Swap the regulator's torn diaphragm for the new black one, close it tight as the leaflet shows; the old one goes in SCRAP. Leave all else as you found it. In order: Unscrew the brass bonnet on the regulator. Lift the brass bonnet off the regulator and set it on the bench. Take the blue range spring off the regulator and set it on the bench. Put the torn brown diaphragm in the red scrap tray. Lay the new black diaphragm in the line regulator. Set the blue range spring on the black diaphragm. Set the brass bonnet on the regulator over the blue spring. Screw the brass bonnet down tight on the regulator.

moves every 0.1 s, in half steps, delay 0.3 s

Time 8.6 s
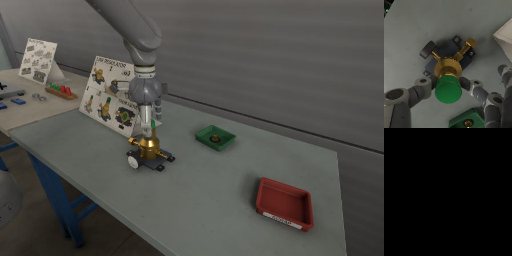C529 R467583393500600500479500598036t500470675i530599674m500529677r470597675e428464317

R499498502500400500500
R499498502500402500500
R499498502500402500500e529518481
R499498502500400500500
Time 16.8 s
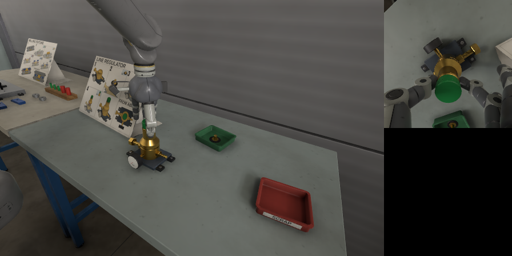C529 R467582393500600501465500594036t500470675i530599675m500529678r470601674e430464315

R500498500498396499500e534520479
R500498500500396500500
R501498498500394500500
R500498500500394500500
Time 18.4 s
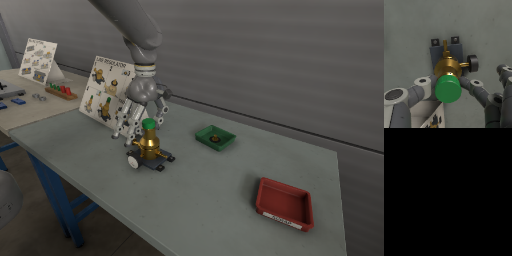C529 R467582393500600500433500425038t500469676i530598675m500529678r470604673e445474305

R498500499500594500500i500514491r500517489
R500500500500602500500i500519487r500515490
R500500500500602500500i500516489r500513490
R500500500500602500500i500513490r500510492e475482515
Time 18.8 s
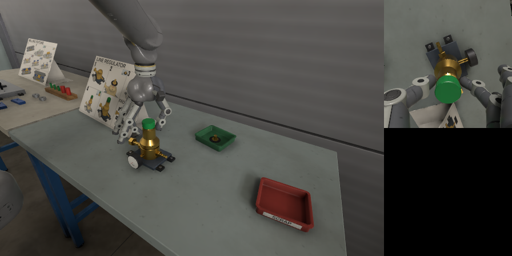C529 R467582393500600500411500454046t500465676i530602673m500534678r470603673e444473306

R500498500501600498500r500509492
R500498500500600500500i500504496
R498500499500602500500r500503497
R500500500500602500500r500502498e476488518
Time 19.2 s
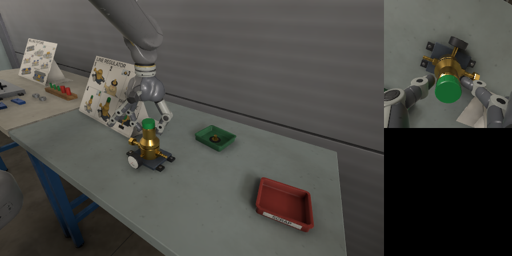C529 R467582393500600500405500531049t500463676i530621660m500535678r470620661e438468310

R500500500500600500500
R501500498500600500500
R500498500500600500500
R500498500500600500500e481492513
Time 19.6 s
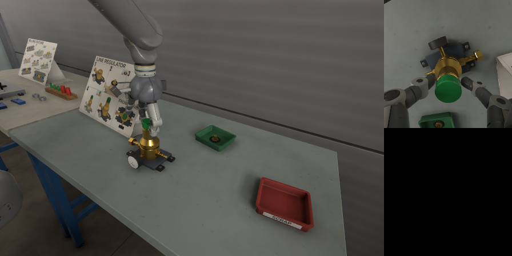C529 R467582393500600500454500589049t500463676i530624657m500535678r470624657e431465314

R500500500500600500500
R500500500500602500500
R498500499501602498500
R498500499501600498500e484496510
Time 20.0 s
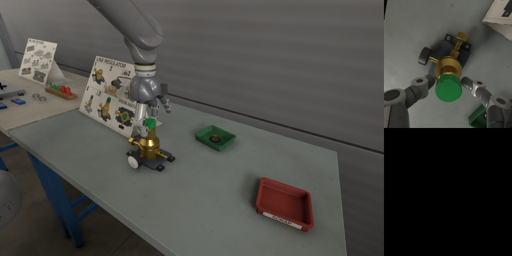C529 R467582393500600500529500596049t500463676i530624657m500535678r470624657e426463318

R500500500500600500500
R502500501500600500500
R499500502500600500500
R498500499500600500500
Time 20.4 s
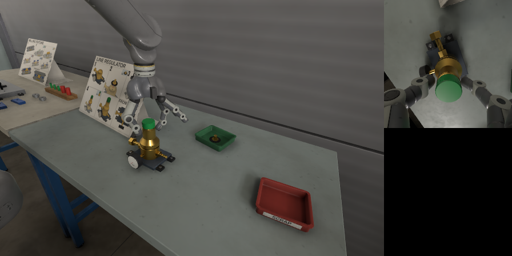C529 R467582393500600500588500547049t500463676i530624657m500535678r470624657e422461321

R501498498500602500500
R500498500500602500500e490498505
R499500502500600500500
R500502500500600500500
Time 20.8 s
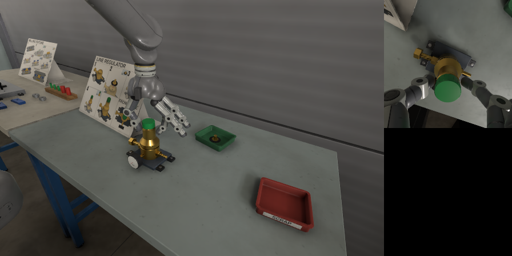C529 R467582393500600500598500481049t500463676i530624657m500535678r470624657e419460324

R500500500501600498500
R500500500499600498500
R500500500498574499500
R500500500500534500500
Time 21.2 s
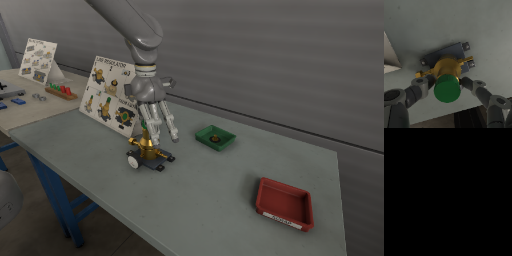C529 R467582393500600500548500412049t500463676i530624657m500535678r470624657e417460326

hold
hold
hold
hold
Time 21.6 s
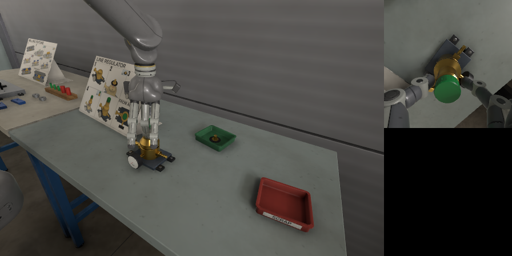C529 R467582393500600500505500400049t500463676i530624657m500535678r470624657e415460328

hold
hold
R500502500
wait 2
Rt500501500m500499500
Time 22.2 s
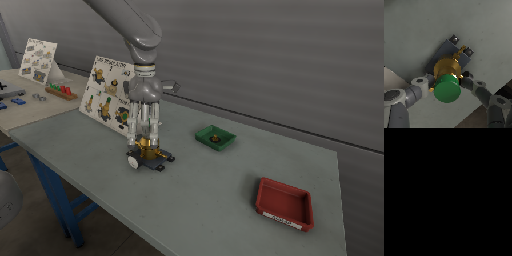C529 R467582393500600500506500400049t500463676i530624657m500535678r470624657e414460328

R499498502500498500500t500505500m500495500
hold
R500500500500496500500t500505500m500495500
Rt500501500m500495500
R500500500500498500500t500499500m500495500
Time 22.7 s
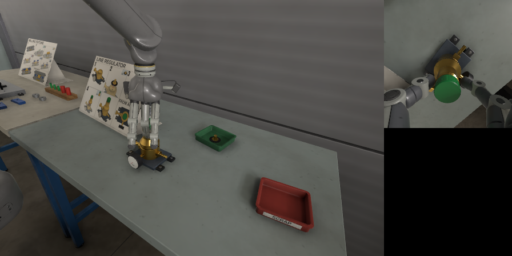C529 R467583393500600500507500400047t500464676i530624657m500534678r470624657e415460328

R500500500500494500500t500511497i500497503m500484495r500498503
R500500500500476500500t500524492i500494505m500467486r500495504e509500492
R500500500500454500500t500534487i500493506m500455477r500493506
R500498500500428500500t500532487i500492506r500492506
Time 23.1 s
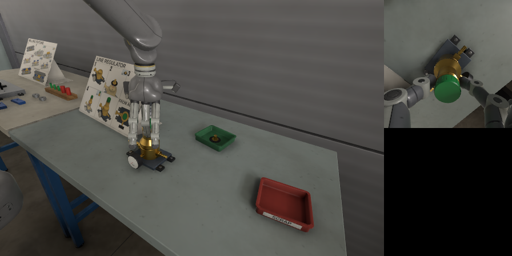C529 R467582393500600500509500400040t500466676i530624657m500529678r470624657e415460328

R500498500500408500500t500532487i500492506m500455477r500492506
R501498498500402500500i500492506r500492506
R501498498500400500500i500492505r500492505
R501498498499400502500i500492505r500492505e515502486
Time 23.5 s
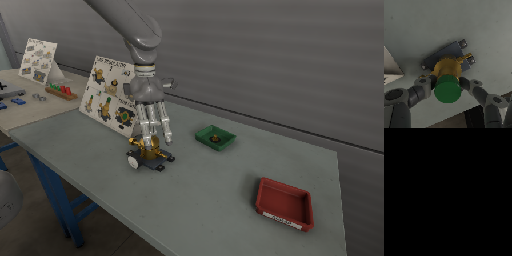C529 R467583393500600500542500409036t500469675i530618663m500528677r470618662e416460327

R501498498499402502500i500492505r500492505
R501498498500400500500i500492505m500454477r500492505
R501498498500400500500i500492505r500492505
R501498498500400500500i500493504r500491504e517504484
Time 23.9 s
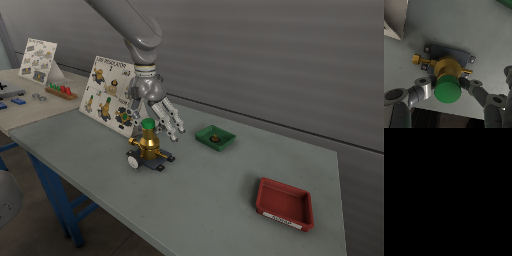C529 R467583393500600500596500473035t500469675i530607670m500528677r470608669e419460325

R501498498499398502500
R501498498499396502500
R501498498500394500500
R501498498500394500500
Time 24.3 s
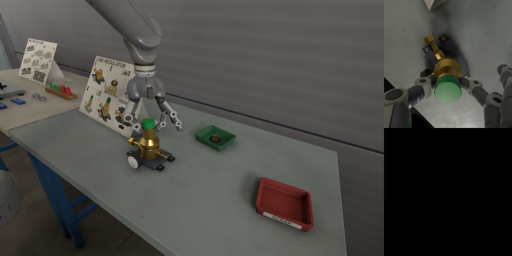C529 R467582393501600500588500548036t500469675i530598675m500528677r470598675e421461322

R501498498499396502500e524510482
R501498498499396502500
R501498498500396500500
R501498498500396500500e527512481
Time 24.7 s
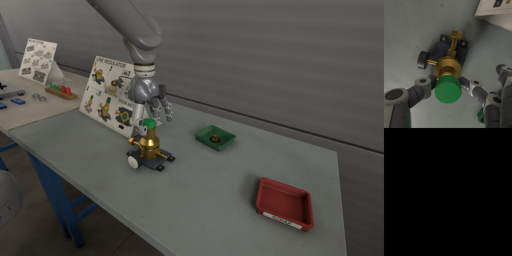C529 R467582393501600500536500593035t500469675i530597676m500528677r470595675e425462319

R501498498498396499500
R501498498498396499500
R501498498500396500500e529516479
R501498498500396500500
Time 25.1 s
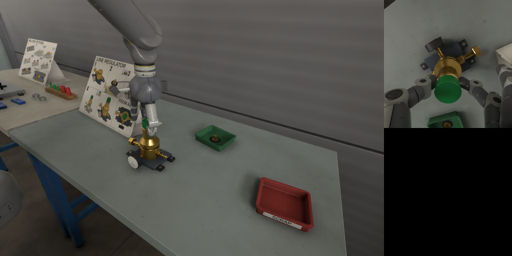C529 R467582393500600501458500591035t500469675i530597676m500528677r470595675e430464315

R501498498500394500500
R500498500498394499500
R500498500498396499500e533522481
R500498500500396500500
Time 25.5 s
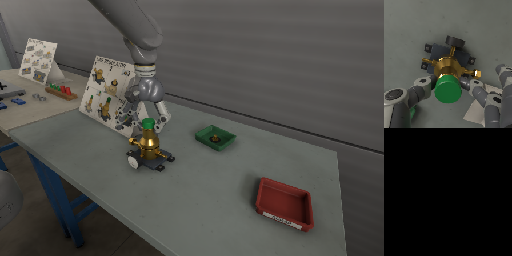C529 R467582393500600501405499533035t500470675i530597676m500528677r470595675e436468310

R501498498502396501500
R500498500501422498500
R500498500501466498500
hold
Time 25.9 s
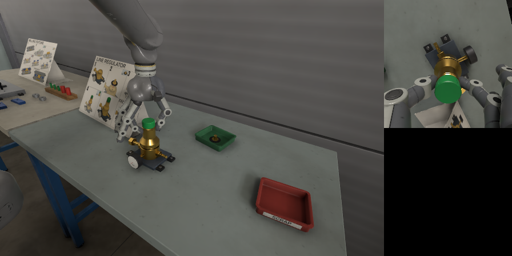C529 R467582393499600500416499445035t500470675i530597676m500528677r470595675e443472306

hold
hold
Rt500530488m500456478r500499501
R501498498500502500500t500515495m500477492
Rt500499500m500500501r500500499
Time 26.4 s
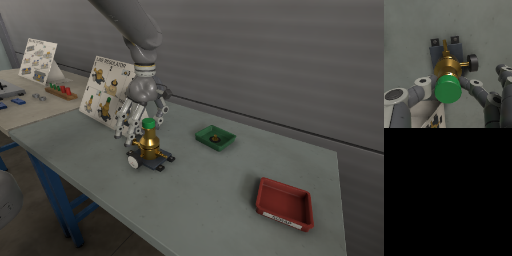C529 R467582393500600500432500426035t500470675i530597676m500528677r470595675e445474305

R500498500500504500500t500498500m500501500r500500499
R500498500500512500500t500497500m500502500
R500500500501546498500t500497500m500503500r500501500
R500500500501582498500t500497500i500502499m500504500r500503499e480484511
R498500499500598500500
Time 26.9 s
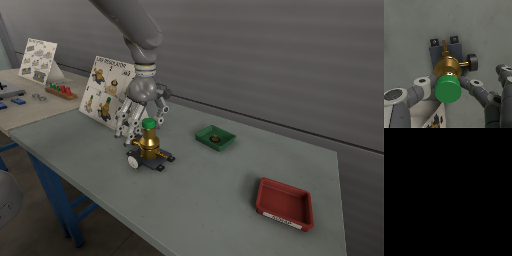C529 R467582393500600500432500427038t500468675i530597676m500529678r470594676e445474305

R500500500500600500500t500499500i500506497r500506497
R500500500500600500500t500499500i500515491r500513493
R500498500500602500500i500516490r500521488
R500498500500602500500i500515490r500517490
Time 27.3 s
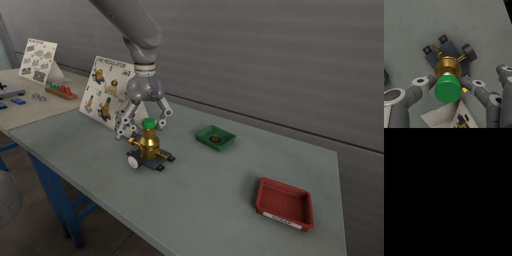C529 R467582393500600500407500463045t500465675i530598676m500533678r470596675e442471307

R500500500500600500500i500513490r500512492e475486515
R500500500500600500500i500510492r500509493
R501500498500600500500i500507494
R500500500500600500500
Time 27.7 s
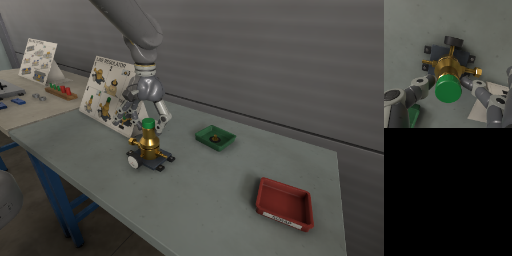C529 R467582393500600500408500539048t500464675i530612667m500535678r470612666e435466312

R498500499500600500500i500502498e479490515
R498498499500602500500
R501498498500602500500
R500500500500600500500r500500499
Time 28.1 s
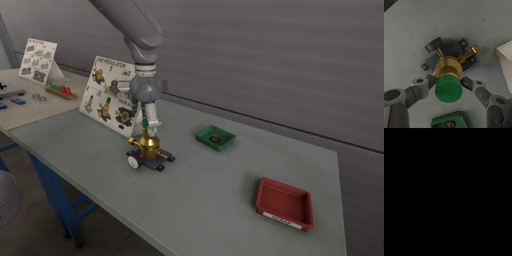C529 R467582393500600500471500596048t500464675i530623658m500535678r470624658e429464316

R500500500500600500500e486494512
R500500500500600500500r500501499
R500500500500600500500r500505496
R499500502501600498500r500505496
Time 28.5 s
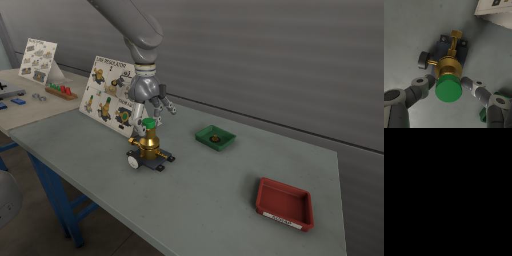C529 R467582393500600500547500588048t500464675i530624657m500535678r470624658e424462320

R500500500501600498500r500503497e487498509
R498500499500600500500
R500500500500600500500
R500498500500602500500r500503497
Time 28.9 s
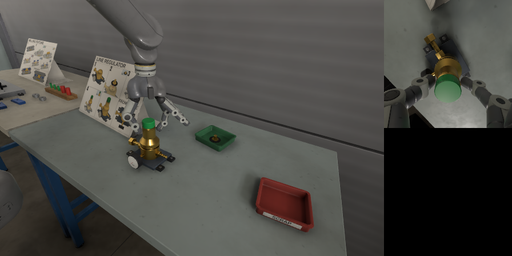C529 R467582393500600500595500530048t500464675i530625657m500535678r470625657e421461323

R500498500500602500500
R500500500500600500500
R500502500500600500500e494500507
R500500500500600500500r500503497
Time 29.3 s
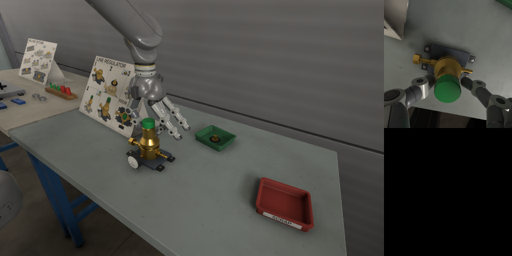C529 R467582393500600500589500455048t500464675i530625657m500535678r470622659e418460325

R500500500500592500500
R500500500498558499500
hold
R500500500500502500500
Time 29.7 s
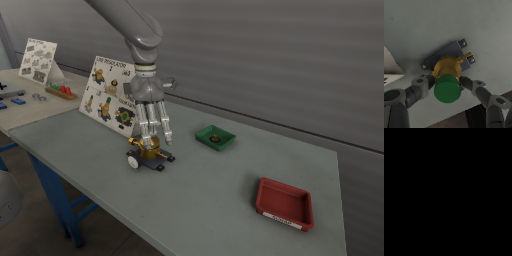C529 R467582393500600500541500409048t500464675i530625657m500535678r470623659e416460327

hold
Rt500503501m500496500r500502498
R500498500500498500500t500504501m500495500
R501498498500496500500t500504500m500495500
